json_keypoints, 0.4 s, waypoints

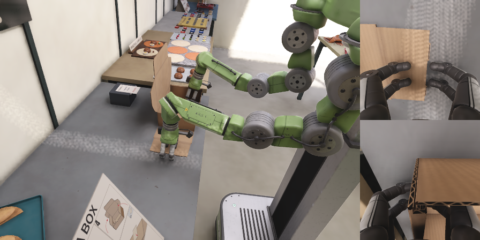R 484 -404 12, 23 -3 -97, 5 100 -2, 4, tips 18 -11 130, 18 9 130, -18 8 129, -18 -12 130. L 539 32 -1, 0 -8 -100, 8 99 -8, 33, tips 19 24 130, 18 -25 130, -18 -25 130, -18 25 130. Base. Camera 471 764 697, 4 -81 -58, -99 -9 7
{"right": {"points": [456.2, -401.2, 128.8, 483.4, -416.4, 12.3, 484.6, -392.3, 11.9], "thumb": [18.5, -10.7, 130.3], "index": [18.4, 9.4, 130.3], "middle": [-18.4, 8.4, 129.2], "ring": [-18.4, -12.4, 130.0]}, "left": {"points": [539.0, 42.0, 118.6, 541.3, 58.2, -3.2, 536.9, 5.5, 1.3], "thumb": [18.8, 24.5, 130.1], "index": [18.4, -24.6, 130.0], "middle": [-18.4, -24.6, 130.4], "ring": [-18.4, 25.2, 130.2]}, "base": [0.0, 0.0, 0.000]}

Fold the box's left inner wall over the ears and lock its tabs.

{"right": {"points": [457.6, -400.8, 128.6, 483.8, -414.2, 11.9, 484.8, -394.2, 11.5], "thumb": [18.4, 2.3, 120.4], "index": [18.4, -9.5, 116.7], "middle": [-18.4, -9.2, 117.9], "ring": [-18.4, 4.6, 119.9]}, "left": {"points": [539.7, 58.8, 121.3, 539.9, 50.0, -1.4, 535.4, -2.1, 14.5], "thumb": [17.8, 25.5, 131.1], "index": [18.4, -25.5, 130.5], "middle": [-18.4, -25.5, 130.7], "ring": [-18.4, 25.3, 130.5]}}
